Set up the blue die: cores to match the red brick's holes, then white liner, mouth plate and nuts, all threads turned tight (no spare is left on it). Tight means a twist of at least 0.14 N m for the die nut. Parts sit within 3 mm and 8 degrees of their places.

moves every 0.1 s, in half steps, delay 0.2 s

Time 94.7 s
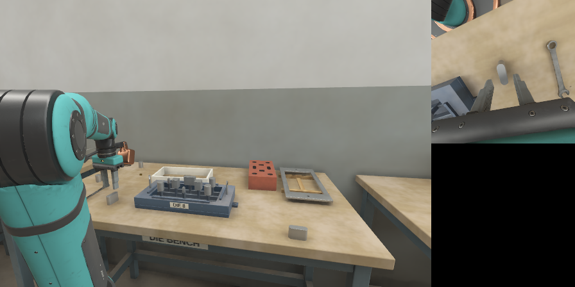C513 R394589443500600500406500534039

R501552497
R499542496
R499522496
hold
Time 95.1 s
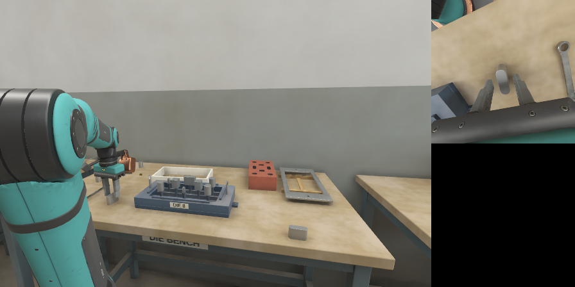C513 R394598443500600499406500534039

hold
R500498500502500499461
hold
hold
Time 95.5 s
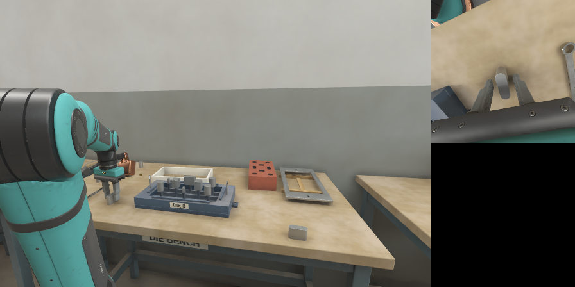C513 R394599443500600500406500534026

hold
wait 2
R501484497
R501468497
R505436496500504500500
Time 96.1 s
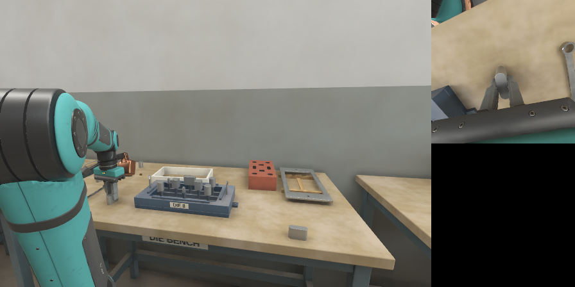C513 R395598443501600500406500534018

R514408497500508500500
R538388495500522500500
R567388490500538500500
R600412484500556500500
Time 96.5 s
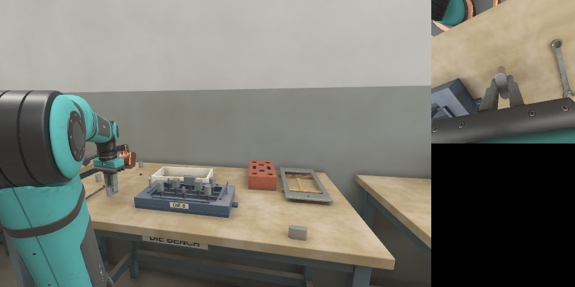C513 R399583443500600500409500541018

R625440482500570500500
R637470482499576498500
R639486480499578498500
R636496481500578497500
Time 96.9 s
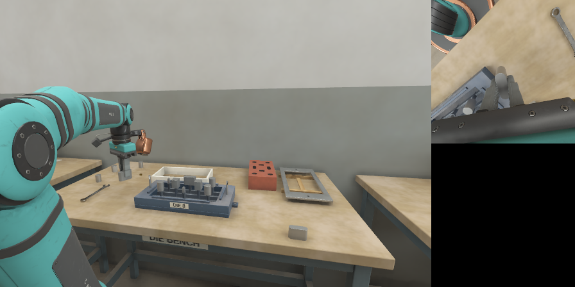C513 R420573440499600500433499575018

R636498480500578497500
R636498480499576497500
R636500481499576497500
R632502482499574497500
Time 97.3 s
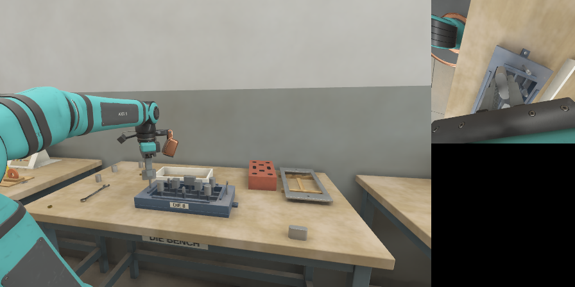C513 R444572437499600501475499597018

R622504484499568496500
R599508486498556496500
R570512491498540498500
R542512494500524498500
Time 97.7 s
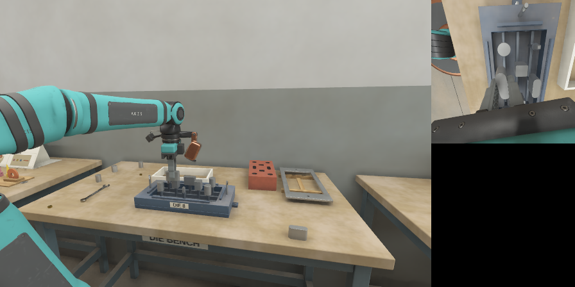C513 R464574435500600500514500599018

R519506495
hold
hold
hold
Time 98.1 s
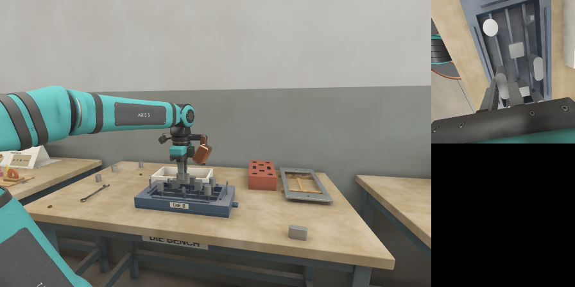C513 R468575434500600500521500598018

R498506500
R498516500
R500524500
R500526500
R500528500
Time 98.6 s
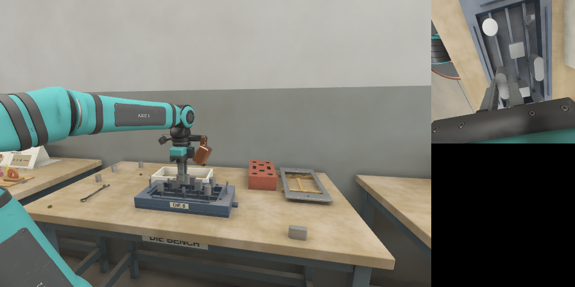C513 R468578434500600500521500598018

R500528498
R500528500
R500524498
hold
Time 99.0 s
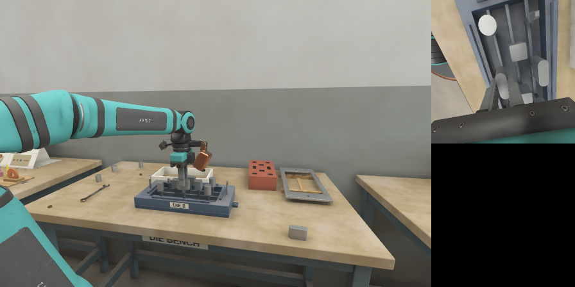C513 R468582434500600500521500598018

R500504498
hold
hold
R500502500500500500510
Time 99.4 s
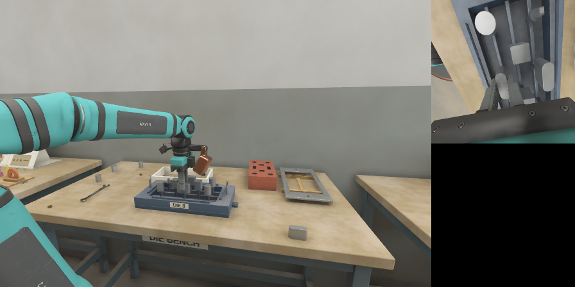C513 R468585434500600500521500598018

R500502500500500500509
hold
hold
R500492498
R500480498
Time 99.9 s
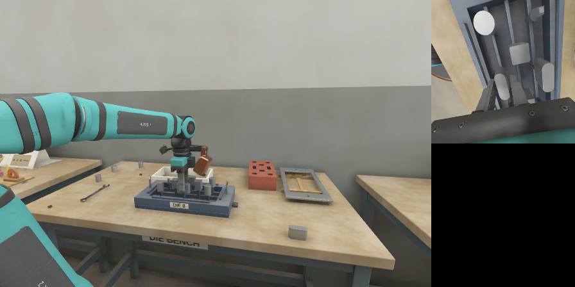C513 R468585435500600500521500598027

R496464499
R490448502
R472450512
R448468526
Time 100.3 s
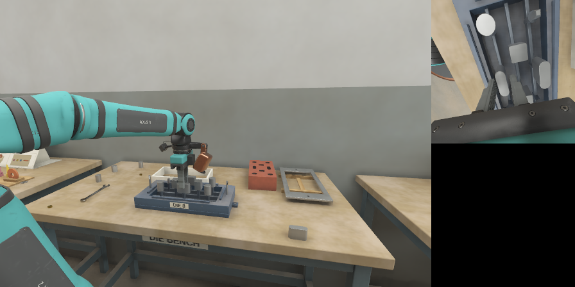C513 R467579435500600500521500598027

R419486542500500500503
R395496554
R381498563
R373500567
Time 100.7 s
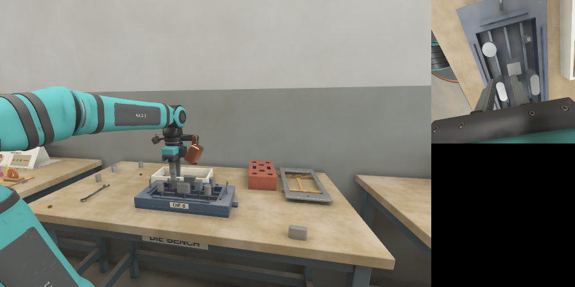C513 R452576443501600500521500598030

R371500567500500502504
R371498567
R372498567
R370498568
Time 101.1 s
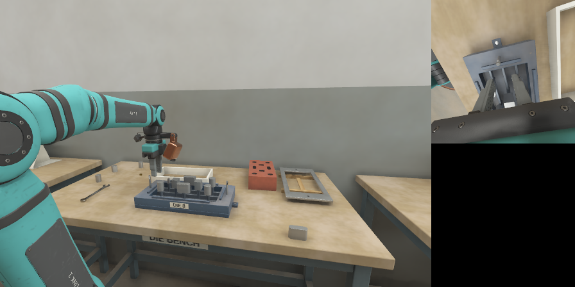C513 R433576453501600499521500598034

R370500568501500504503
R370500568
R372500567
R372498567
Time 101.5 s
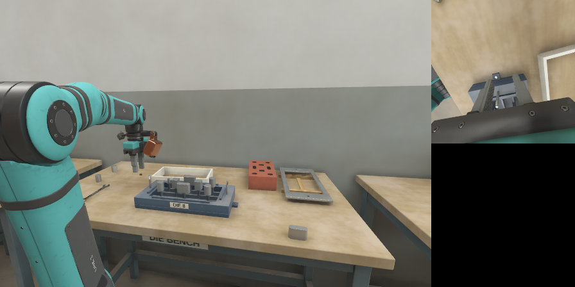C513 R410576466501600500521500598037

R372498567500500502504
R371500567
R370500568
R370500568
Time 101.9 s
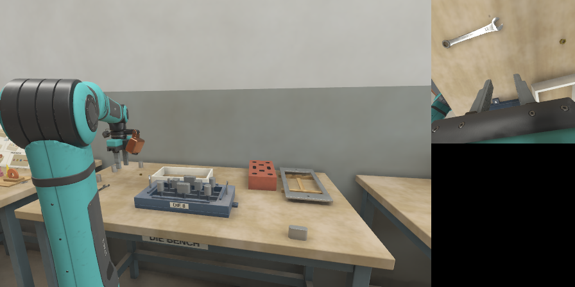C513 R385576479501600500521500598041

R372502567500500502504
R374508567
R385522563
R401540553
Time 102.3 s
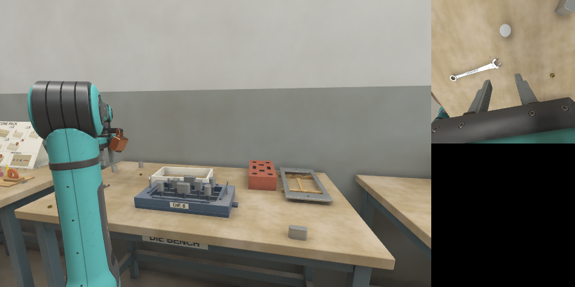C513 R362577491501600499521500598045

R430548536
R461546519
R485530507
R498514500
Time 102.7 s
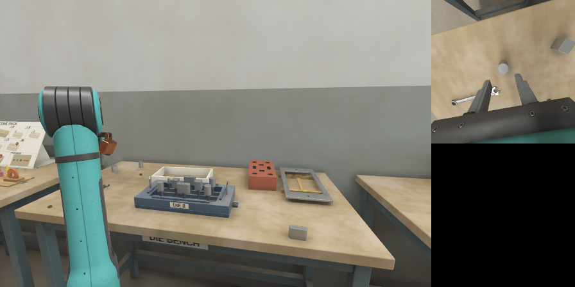C513 R351585498501600499521501598045

hold
hold
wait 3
R503498497
hold
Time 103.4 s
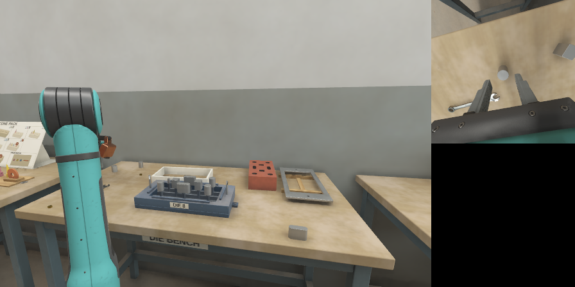C513 R350587498500600500521500598045

hold
R502496498
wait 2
R501508496
R501522496
R501542496
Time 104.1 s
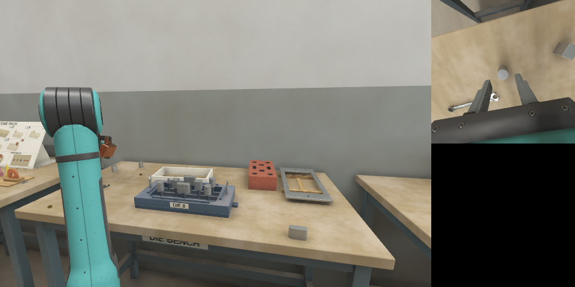C513 R351587498500600500521500598045

R502554498
R502552498
R502542498
R502522498
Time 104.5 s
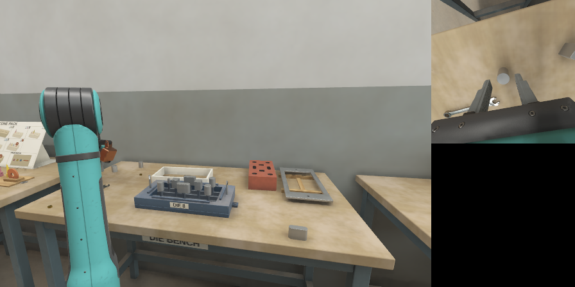C513 R351596498500600499521501598045

hold
hold
R502496498502500500460
R502496498502500500460
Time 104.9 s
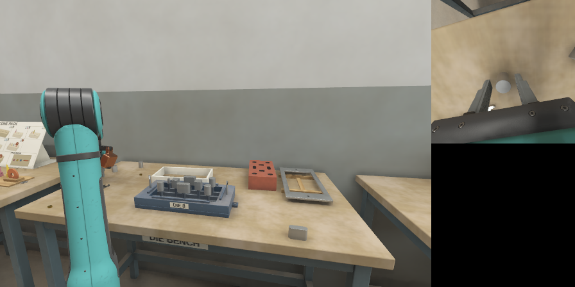C513 R351599498500600499521500598045

R502496498502500500460
hold
hold
hold
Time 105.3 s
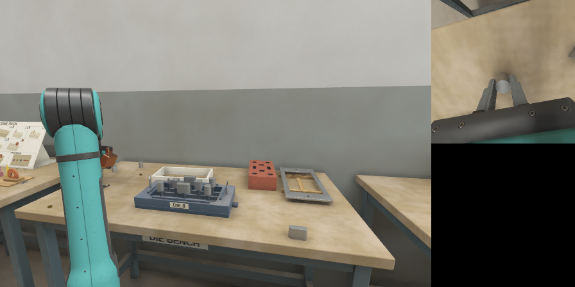C513 R351599498500600500521500598025

R502486498
R502470498
R503440497
R511416494
R530394485
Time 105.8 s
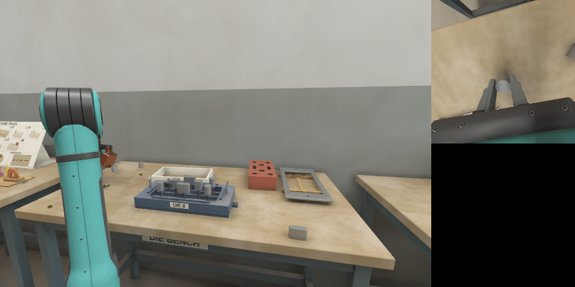C513 R351593498500600500521499598025

R554388476
R582406463
R607432454
R622462449
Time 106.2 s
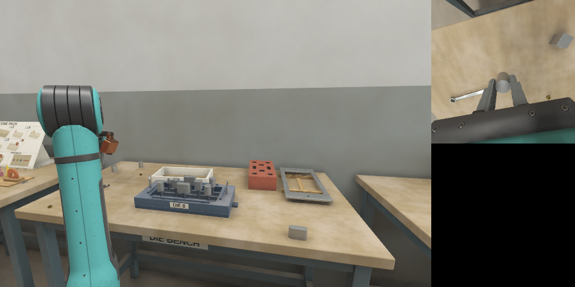C513 R361576493500600501521499598025

R629482445
R631494445
R633498444
R633498444
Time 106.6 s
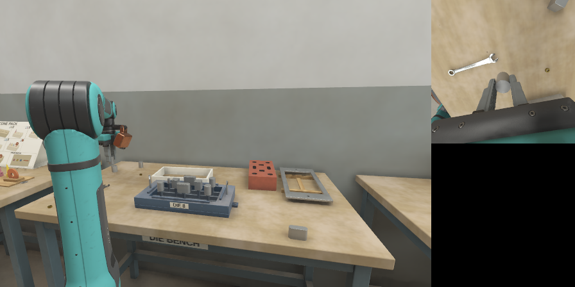C513 R381572485500600501521500598025

R633498442
R631498443
R631498443
R631498445
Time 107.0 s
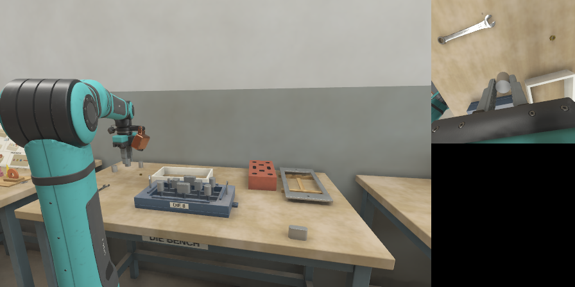C513 R407572474500600501521499598025

R633500444
R633500444
R631502445
R618502450500500498500
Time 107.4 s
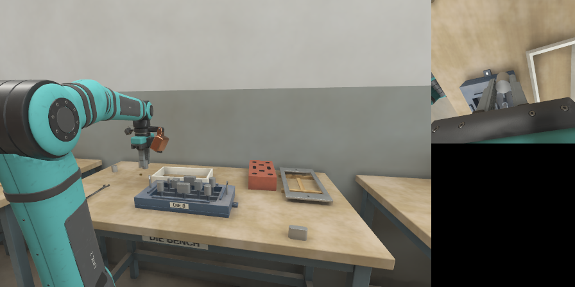C513 R427572466499600501521500598025

R603506455
R575510467
R549512479
R523510491
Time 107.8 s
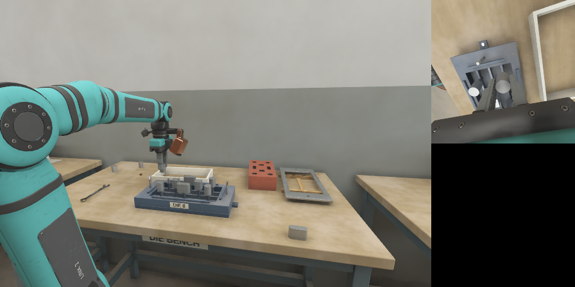C513 R446573458499600501521500598025

hold
hold
hold
hold
